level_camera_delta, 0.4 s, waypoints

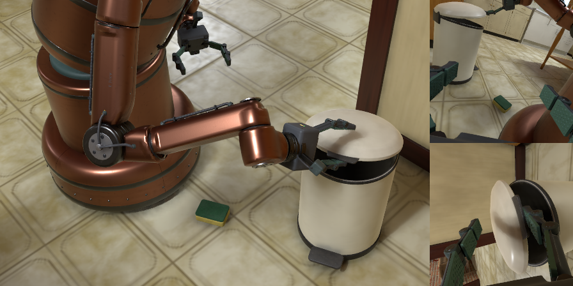R 242 946 925, 76 47 46, -22 84 -49, 77. L -92 1066 1407, 31 9 -95, -95 -6 -31, 138. Camera 1403, -4 71 71, 100 6 0

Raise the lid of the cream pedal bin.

R525413558495499502499 L500500500
